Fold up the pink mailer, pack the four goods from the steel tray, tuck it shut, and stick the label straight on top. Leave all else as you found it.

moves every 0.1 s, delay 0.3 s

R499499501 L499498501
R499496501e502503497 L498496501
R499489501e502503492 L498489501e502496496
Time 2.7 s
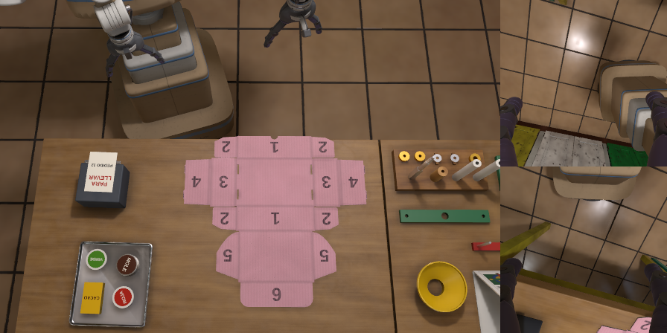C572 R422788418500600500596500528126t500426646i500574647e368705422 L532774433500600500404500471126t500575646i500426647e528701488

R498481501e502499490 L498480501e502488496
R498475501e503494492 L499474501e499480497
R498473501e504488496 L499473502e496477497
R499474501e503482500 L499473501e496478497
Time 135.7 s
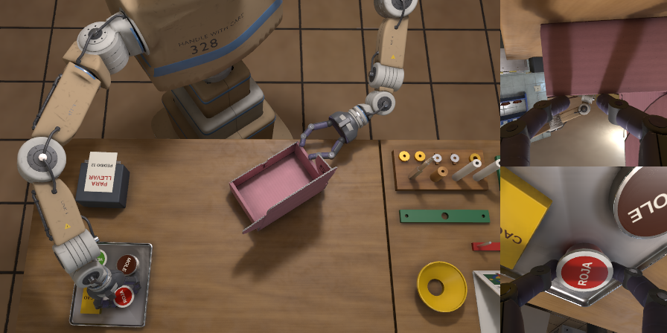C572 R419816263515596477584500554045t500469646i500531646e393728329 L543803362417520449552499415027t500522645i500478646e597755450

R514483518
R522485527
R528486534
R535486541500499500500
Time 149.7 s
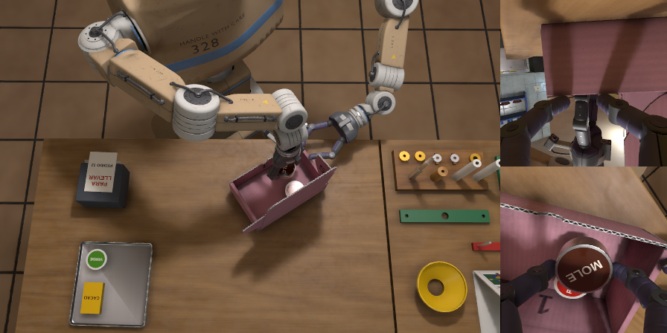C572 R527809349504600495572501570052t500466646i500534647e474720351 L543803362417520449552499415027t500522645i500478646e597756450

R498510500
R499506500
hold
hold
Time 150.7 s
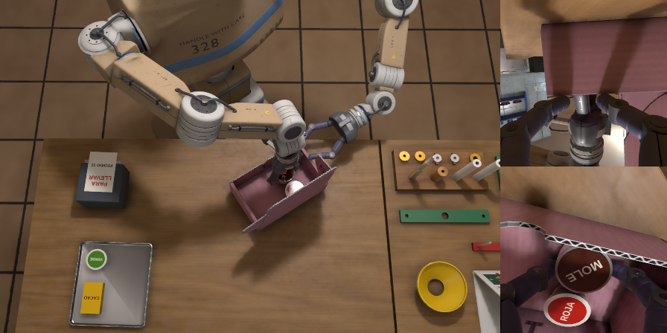C572 R528818349504600495572500570052t500466646i500534647e475726351 L543803362417520449552499415027t500522645i500478646e597756450

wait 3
Rt500504499i500494499
Rt500499500i500501500
R499499501500499500500t500498500i500502500
R499497501t500496500i500504500
R498488501t500495500i500505500
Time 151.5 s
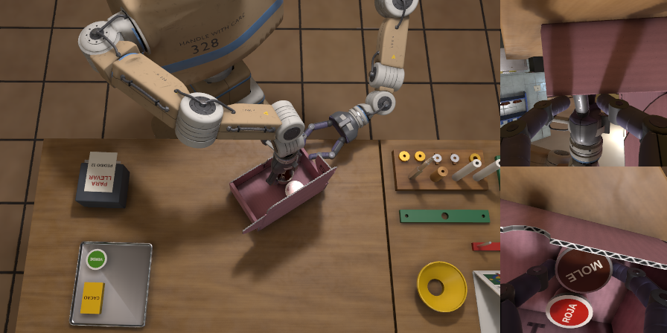C572 R527818349504600495572500570053t500465646i500535647e474726351 L543803362417520449552499415027t500522645i500478646e597756450

R497476501
R494462501i500502500
R489454500
R482463496500501500500e484471492
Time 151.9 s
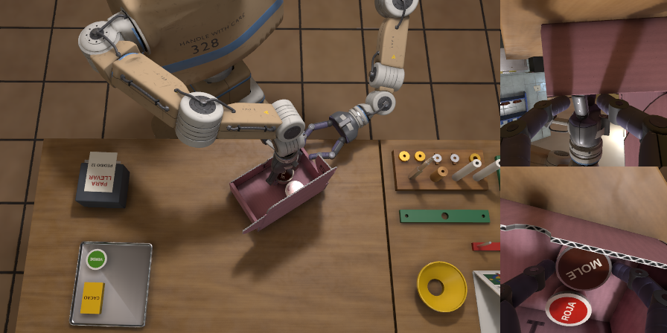C572 R527815349504600495571500570062t500460646i500539647e473723350 L543803362417520449552499415027t500522645i500478646e597756450

R476478491500502500500e480476489
R468488484501505500500
R461493479501508501500
R454495473500510501500
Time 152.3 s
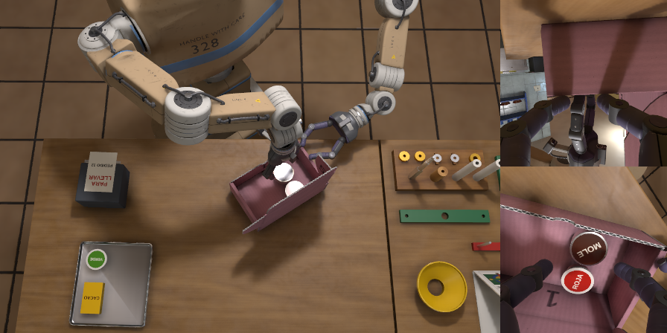C572 R521799348505600494572500570064t500459646i500540647e466710346 L543803362417520449552499415027t500522645i500478646e597756450

R451496471500511500500
R448496469500513500500e453495480
R447497468500513501500e454490487
R447497468500512501500e455493490
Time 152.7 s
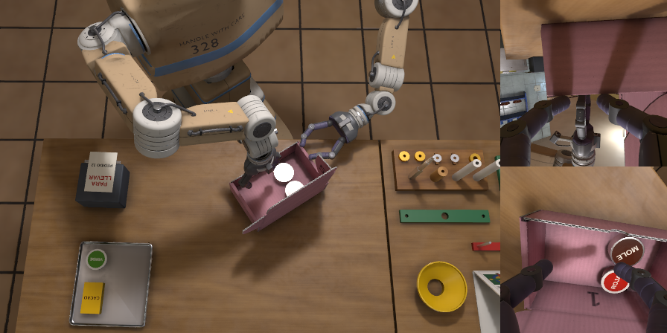C572 R507797339504600494579500562064t500459646i500540647e454709338 L543803362417520449552499415027t500522645i500478646e597756450

R450498469501512501500e457498492
R452499470500511500500
R453499471500509500500
R454499471499508501500
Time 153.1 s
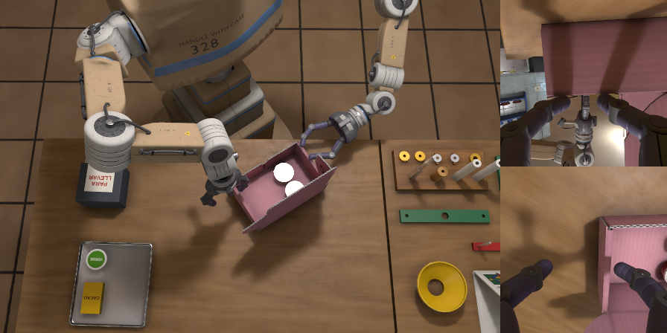C572 R482795323503600494590500544064t500459646i500540647e427706330 L543803362417520449552499415027t500522645i500478646e597755450

R454501470499507501500
R453502468499507501500
R453503467499508501500
R452503466499508500500
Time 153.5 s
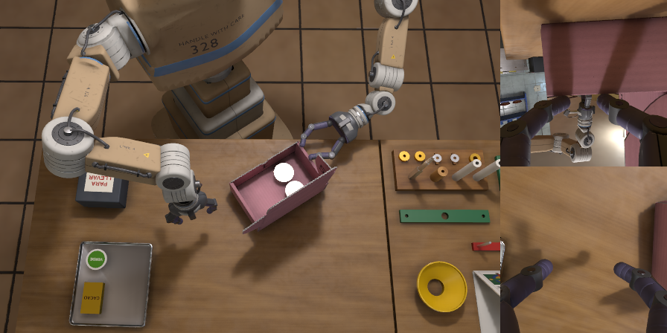C572 R464796312503600494595500532064t500459646i500540647e413707329 L543803362417520449552499415027t500522645i500478646e597756450

R453503467499507500500
R453504467498507501500
R455504468498507501500
R457504469498506500500
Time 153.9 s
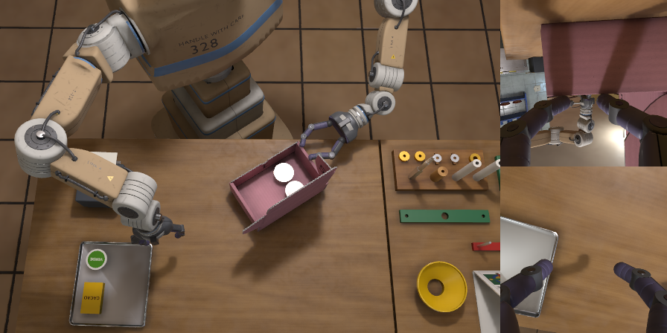C572 R443797297502600493598500522064t500459646i500540647e399711330 L543803362417520449552499415027t500522645i500478646e597756450

R459504469498506500500
R461504470498506501500
R465503472498505501500
R468503475498504501500
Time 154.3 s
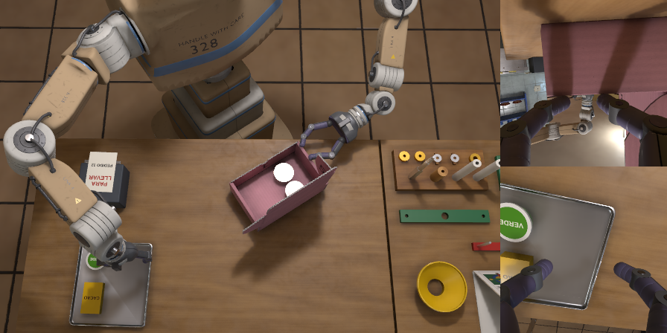C572 R423800282501600492599500512064t500459646i500540647e393715331 L543803362417520449552499415027t500522645i500478646e597755450

R471503478499504501500
R475502482499504500500e532523488
R480501485498503500500e531525492
R489499492
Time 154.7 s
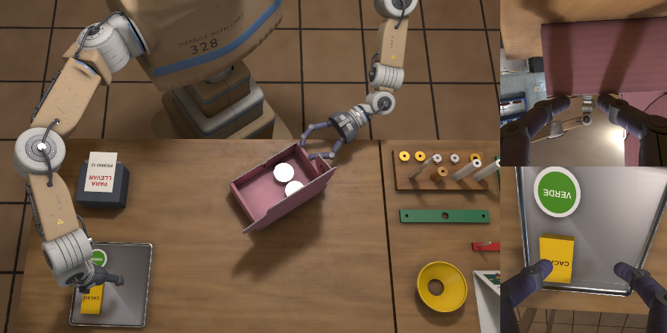C572 R407802270500600491600500504064t500459646i500540647e397719329 L543803362417520449552499415027t500522645i500478646e597755450

R498497498
R500498501
hold
hold
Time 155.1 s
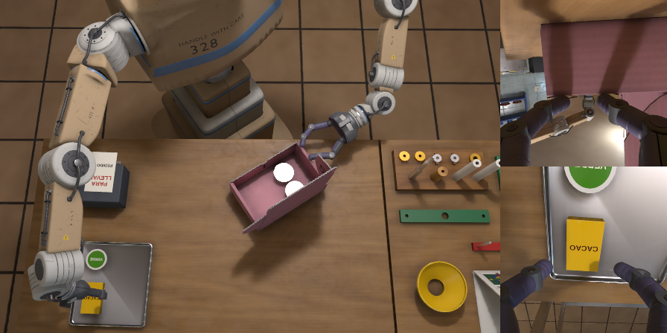C572 R398803263500599490600500500064t500459646i500540647e408727325 L543803362417520449552499415027t500522645i500478646e597755450

hold
hold
R501498503
R503497504
hold
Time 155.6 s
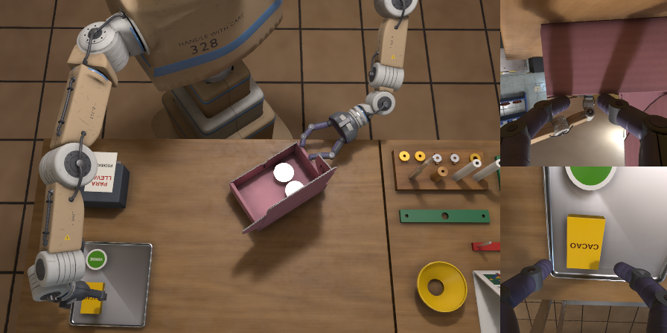C572 R398803262500599489600500499064t500459646i500540647e408727325 L543803362417520449552499415027t500522645i500478646e597755450

hold
hold
R500507503500501500500t500503500i500496500
R500515503500502500500t500506500i500491499
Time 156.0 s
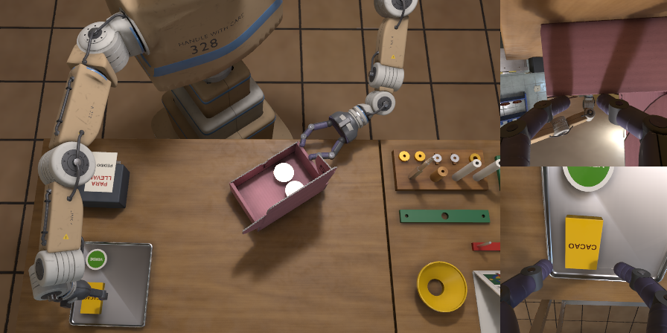C572 R399803263500599489600500499064t500459646i500540647e408726325 L543803362417520449552499415027t500522645i500478646e597755450

R500518502500502500500t500502500i500497500
R501517502t500499500i500502500
R501515502
R500514502
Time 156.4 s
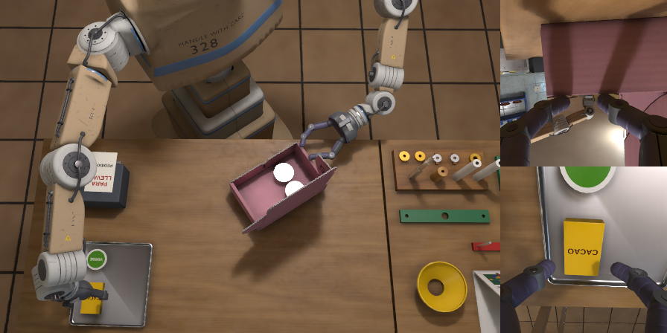C572 R398809263500599490600500497055t500463646i500535646e408730325 L543803362417520449552499415027t500522645i500478646e597755450

R500511502
R501508502
R501503503
hold
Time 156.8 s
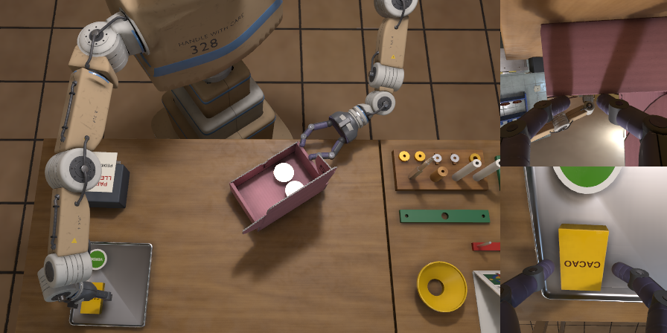C572 R399815263500599490600500497060t500461646i500538646e409734325 L543803362417520449552499415027t500522645i500478646e597755450

R500498502
hold
hold
Rt500505500i500495500
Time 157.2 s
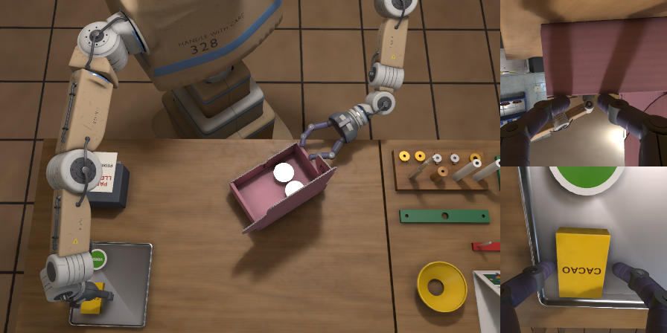C572 R399817263500599490600500497060t500461646i500538646e409735325 L543803362417520449552499415027t500522645i500478646e597755450

hold
Rt500505500i500495500
Rt500505500i500495500
Rt500505500i500495500
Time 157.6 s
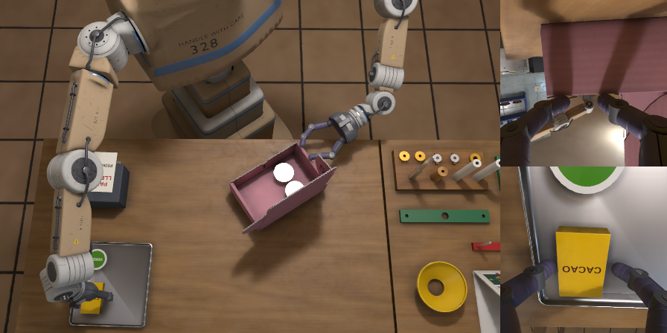C572 R399817263500599490600500497056t500464646i500536647e409735325 L543803362417520449552499415027t500522645i500478646e597755450

Rt500505500i500495500
Rt500502500
Rt500505499i500491498
Rt500508498i500486497
hold
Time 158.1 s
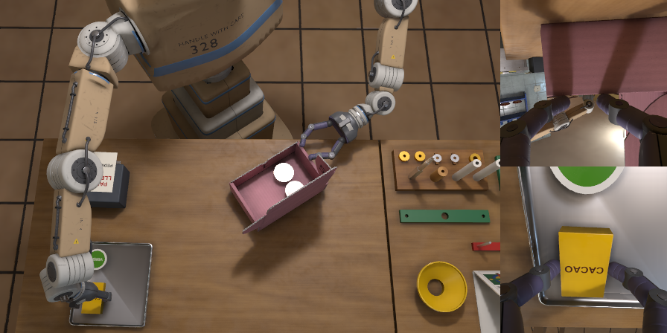C572 R399817263500599490600500497045t500469646i500531647e409735325 L543803362417520449552499415027t500522645i500478646e597755450

Rt500510498i500486497
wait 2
R500488503i500486497
R500477503
R501475503
R503478504
R508482509500499500500
R514485514500498500500
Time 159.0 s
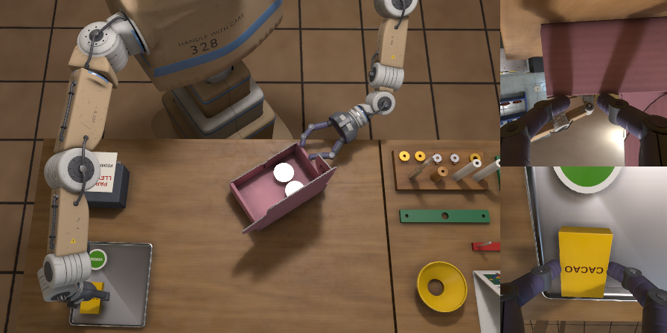C572 R399813263500599490600500497044t500469646i500531647e408732325 L543803362417520449552499415027t500522645i500478646e597755450

R522486520500495500500
R530486525500493500500
R536486530500492500500e481487508
R541488533501491500500e490486506
